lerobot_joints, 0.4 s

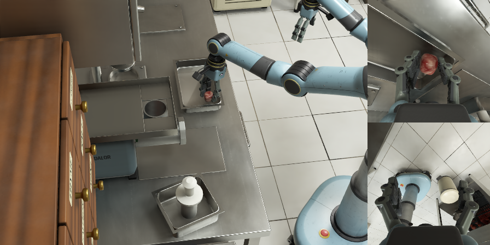R joints 30 0 86 0 -115 0, 516 -241 928, 0 0 -100, 0 -100 0, 104. L joints 54 -2 36 -12 -90 -101, 633 264 896, -1 19 -98, -98 21 5, 34. Torso joints 534. Camera -97 1392 2333, 39 -51 -76, -79 -61 1
{"right_j1.pos": 29.7, "right_j2.pos": 0.0, "right_j3.pos": 86.3, "right_j4.pos": 0.0, "right_j5.pos": -115.2, "right_j6.pos": 0.0, "right_grip.pos": 100, "left_j1.pos": 54.2, "left_j2.pos": -1.9, "left_j3.pos": 35.9, "left_j4.pos": -12.0, "left_j5.pos": -90.0, "left_j6.pos": -100.5, "left_grip.pos": 33, "t1.pos": 533.6}

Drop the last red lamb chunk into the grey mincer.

{"right_j1.pos": 29.6, "right_j2.pos": 0.0, "right_j3.pos": 86.4, "right_j4.pos": -0.1, "right_j5.pos": -115.2, "right_j6.pos": 0.0, "right_grip.pos": 100, "left_j1.pos": 48.2, "left_j2.pos": 1.3, "left_j3.pos": 64.0, "left_j4.pos": -11.0, "left_j5.pos": -104.1, "left_j6.pos": -108.6, "left_grip.pos": 30, "t1.pos": 533.7}
